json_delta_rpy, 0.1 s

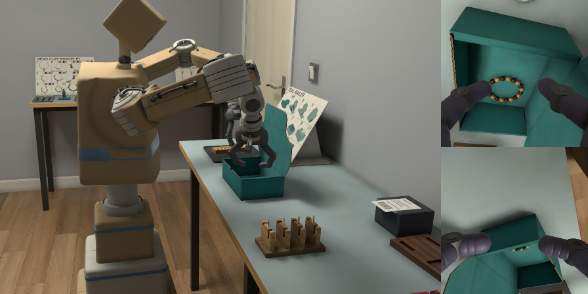R 374 -208 159, 17 33 -93, -89 46 0, 40, tips 0 -28 130, 0 28 131. L 450 131 128, 9 -33 -94, 96 27 0, 44, tips 0 30 146, 0 -30 147. Base. Camera -59 -1432 589, 25 93 -27, 97 -26 2

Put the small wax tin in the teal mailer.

{"left": {"position": {"x": -1.5, "y": 12.5, "z": -2.5}, "grip": 0.41, "thumb": {"thumb_x": 0.0, "thumb_y": 1.2, "thumb_z": 0.0}, "index": {"index_x": 0.0, "index_y": -1.6, "index_z": 0.0}}}
